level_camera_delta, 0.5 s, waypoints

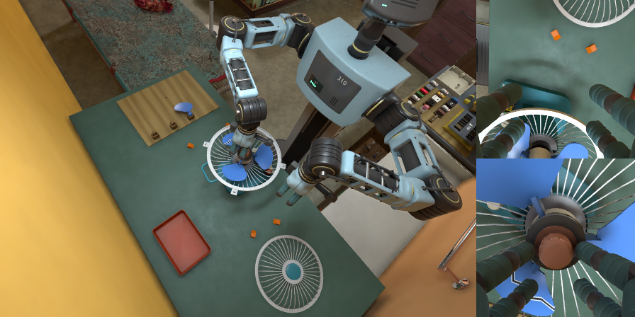R 94 724 392, 0 100 0, -42 0 -91, 32, tips 18 -25 131, 19 24 131, -19 24 131, -19 -24 131. L 234 641 216, 0 100 0, -69 0 -72, 55, tips 19 35 131, 19 -36 131, -19 -36 131, -19 36 131. Base. Camera 971, 10 89 43, 99 -11 0

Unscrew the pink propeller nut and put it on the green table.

R520500511500649500501t500500500i500500500m500500500r500500500 L500500500500500500501t500500500i500500500m500500500r500500500 B500500500
